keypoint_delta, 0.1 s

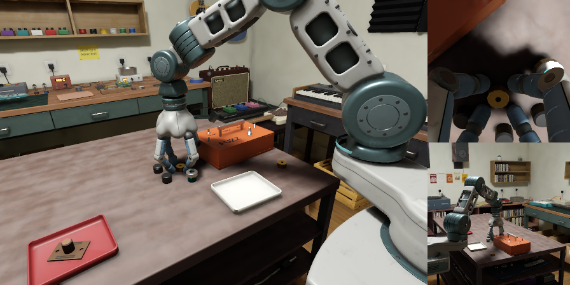R -101 324 589, 0 100 0, -72 0 -69, 37, tips 0 -28 158, 28 0 158, 0 28 158, -28 0 158. Base. Camera 1222, -1 41 91, 100 3 0

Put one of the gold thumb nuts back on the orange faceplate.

R500501500494500495506500505t500505500i494500500m500494500r506500500
